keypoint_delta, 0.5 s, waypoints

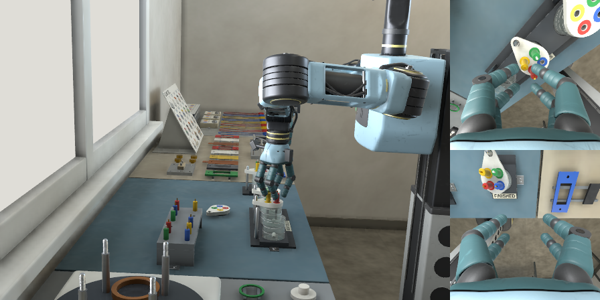R 208 341 1718, 0 100 0, 2 0 100, 55, tips 18 -35 131, 19 35 131, -19 36 131, -19 -35 131. L 145 402 1306, 0 100 -1, 73 1 69, 18, tips 19 17 131, 19 -17 131, -19 -17 131, -19 17 131. Base. Camera 1313, 1 22 98, 100 -3 0

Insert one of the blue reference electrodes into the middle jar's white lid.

R500500501499500503500500494i500500500m500500500r500500500 L399455437480500515520500483t500500500i500499500m500499500r500501500 B499500500
